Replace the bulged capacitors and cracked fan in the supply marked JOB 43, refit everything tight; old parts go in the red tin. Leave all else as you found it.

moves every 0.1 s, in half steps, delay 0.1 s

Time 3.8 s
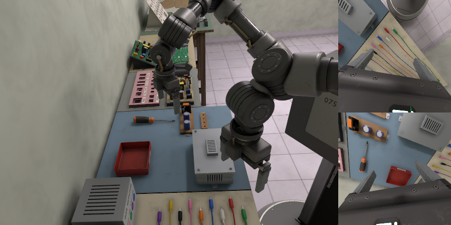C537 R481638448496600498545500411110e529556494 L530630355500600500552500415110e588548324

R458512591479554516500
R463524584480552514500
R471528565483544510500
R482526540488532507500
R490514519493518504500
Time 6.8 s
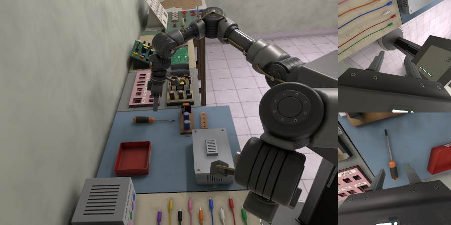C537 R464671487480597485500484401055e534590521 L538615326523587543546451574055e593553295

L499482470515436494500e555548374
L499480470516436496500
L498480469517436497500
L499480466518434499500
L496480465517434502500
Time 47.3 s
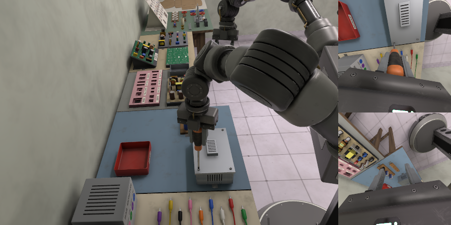C537 R547637529487594469592500462056e620569548 L506641395499600501587501451029e532549339

L501508502500458500500
L501504502499408498500
L501504502502384499500
L500504500502380499500
L501504502502378499500
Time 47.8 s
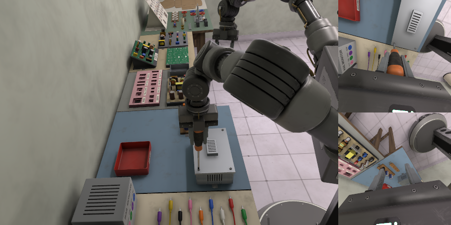C537 R547637529487594469592500462056e620569548 L506641396499600500598501521029e528553338

L501504502500376500500
L499504503500378500500e489512502
L498504501502378499500e494508501
L498504501502380499500
L498504501500378500500
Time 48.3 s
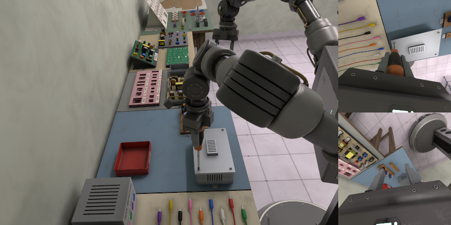C537 R547637529487594469592500462056e620569548 L506641396499600500527500596029e526556338

L497504499501378497500e488514500
L497504499501378497500e499500503
L497504499500378500500
L499504498500378500500e493510500
L499504498500378500500e500500500
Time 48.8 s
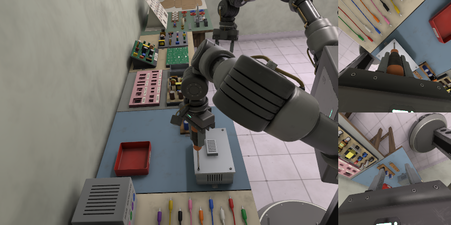C537 R547637529487594469592500462056e620569548 L505641396499600500428500569029e524558338

L498504497501378497500e500500500
L498504497500378500500
L499504498500378500500e499500498
L501504497499378498500
L501504497502378499500e497506495
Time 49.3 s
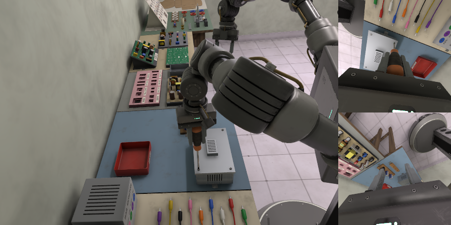C537 R547637529487594469592500462056e620569548 L505641396500600500405500469029e524558338

L501504497502378499500e501500495
L501504497502388499500
L501504497500426500500e498502497
L499504498499470498500
hold
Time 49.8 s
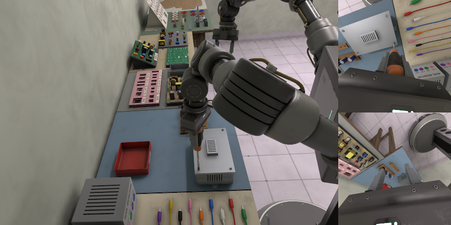C537 R547637529487594469592500462056e620569548 L505641395500600500452500412029e524558337

L502504499500498500500
hold
hold
L500498500
L500492500499508498500
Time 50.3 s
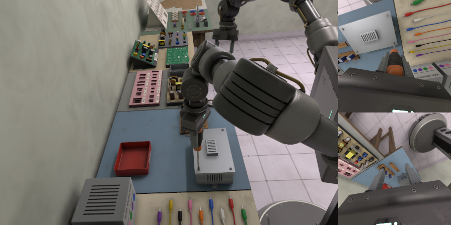C537 R547637529487594469592500462056e620569548 L505641395500600500452500412029e524558337

L500490500499544498500
L500494500500584500500e512484505
L498498501501604502500
L499498503500608500500
L501500502500608500500e512484509
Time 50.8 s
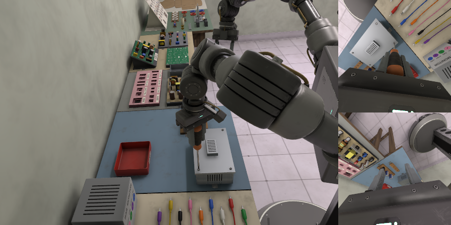C537 R547637529487594469592500462056e620569548 L505640395500600500407500464029e527555338

L501500502500608500500
L501500502500608500500
L501500502500610500500e515482510
L501498502500610500500
L503498501500610500500
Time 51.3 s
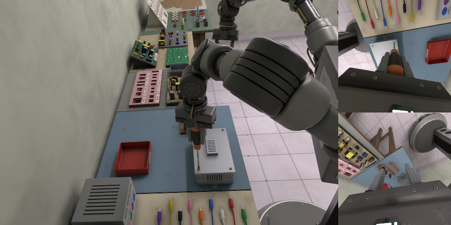C537 R547637529487594469592500462056e620569548 L505640396500600499418501558029e530551340

L503500501500610500500
L503500501501610502500
L502500499500608500500e504496500
L503500498500610500500
L502500499500608500500e497504495
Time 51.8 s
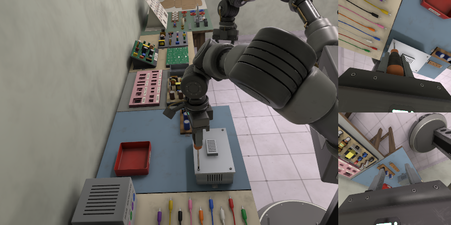C537 R547637529487594469592500462056e620569548 L506640396500600499504501600029e532549341

L502500499500602500500
L502506499500566500500
L502510499500518500500
L500508500500460500500
L498504501500414500500
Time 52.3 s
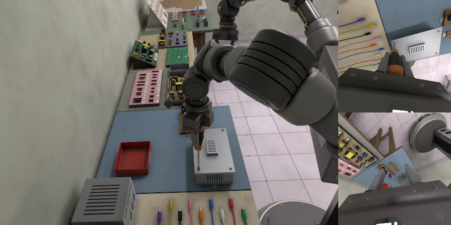C537 R547637529487594469592500462056e620569548 L506641396499600500540501592029e531550341

L497504499502392499500
L497504499502386499500e485516495
L497504499502388499500
L497504499500386500500
L497504499499388498500
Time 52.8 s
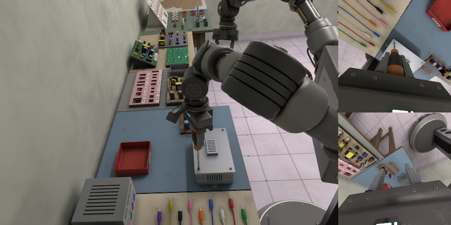C537 R547637529487594469592500462056e620569548 L505641396499600500447500585029e528554339

L497504499501386497500e486518496
L498504497502386499500e494508497
L500504496500384500500
L501504497500384500500e490514494
L499504498499388498500
